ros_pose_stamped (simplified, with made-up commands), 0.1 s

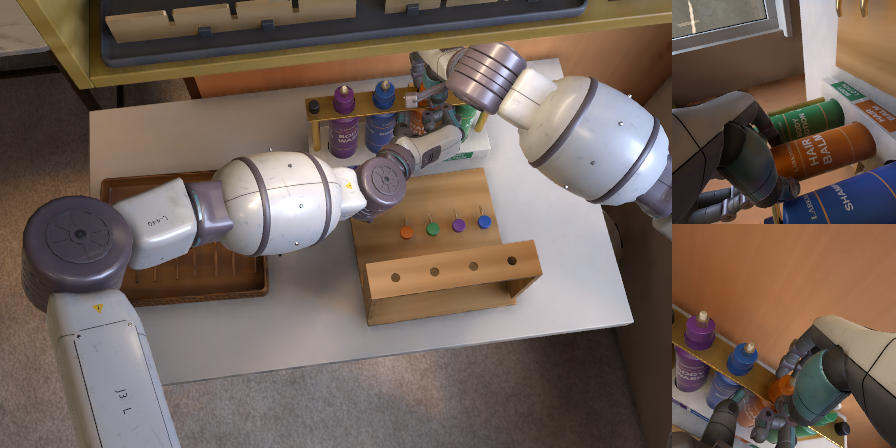R 832 -151 220, 1 1 -100, 100 6 1, 23, tips 15 37 152, 31 78 154, 6 82 154. L 827 -155 164, 92 -7 -38, 8 100 0, 28, tips 21 -25 153, 22 -90 155, 9 -55 78. Base. Camera 263 77 1195, 33 -4 -94, -13 -99 0
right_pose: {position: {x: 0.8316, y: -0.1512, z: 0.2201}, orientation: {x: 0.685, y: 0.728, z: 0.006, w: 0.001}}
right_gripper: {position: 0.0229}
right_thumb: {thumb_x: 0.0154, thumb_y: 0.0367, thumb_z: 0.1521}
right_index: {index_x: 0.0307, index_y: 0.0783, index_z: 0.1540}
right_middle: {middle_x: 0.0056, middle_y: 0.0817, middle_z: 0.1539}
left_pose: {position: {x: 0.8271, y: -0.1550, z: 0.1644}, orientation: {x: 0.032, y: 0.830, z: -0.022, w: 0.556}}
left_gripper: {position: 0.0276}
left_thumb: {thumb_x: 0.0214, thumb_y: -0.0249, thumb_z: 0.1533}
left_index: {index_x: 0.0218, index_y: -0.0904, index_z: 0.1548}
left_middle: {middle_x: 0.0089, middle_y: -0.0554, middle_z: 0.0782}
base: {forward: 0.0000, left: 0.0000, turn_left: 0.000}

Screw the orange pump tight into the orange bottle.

right_pose: {position: {x: 0.8323, y: -0.1524, z: 0.2131}, orientation: {x: 0.725, y: 0.688, z: 0.000, w: 0.001}}
right_gripper: {position: 0.0075}
right_thumb: {thumb_x: 0.0324, thumb_y: 0.0727, thumb_z: 0.1381}
right_index: {index_x: 0.0294, index_y: 0.0566, index_z: 0.1455}
right_middle: {middle_x: 0.0068, middle_y: 0.0683, middle_z: 0.1490}
left_pose: {position: {x: 0.8274, y: -0.1545, z: 0.1646}, orientation: {x: 0.028, y: 0.831, z: -0.018, w: 0.556}}
left_gripper: {position: 0.0124}
left_thumb: {thumb_x: 0.0249, thumb_y: -0.0622, thumb_z: 0.1422}
left_index: {index_x: 0.0279, index_y: -0.0526, index_z: 0.1426}
left_middle: {middle_x: 0.0089, middle_y: -0.0554, middle_z: 0.0781}
base: {forward: 0.0001, left: 0.0000, turn_left: 0.000}
